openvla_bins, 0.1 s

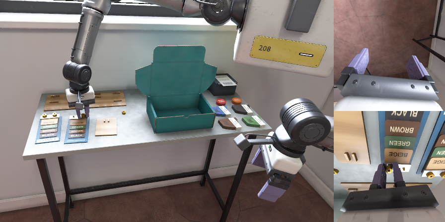R -331 8 960, -8 83 55, -90 18 -40, 20. L 233 160 585, -24 80 55, 16 -53 84, 94. Base. Camera 1395, 8 -83 -54

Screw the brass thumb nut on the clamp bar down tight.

128 128 128 132 92 105 54 128 128 128 128 128 128 255 128 128 128
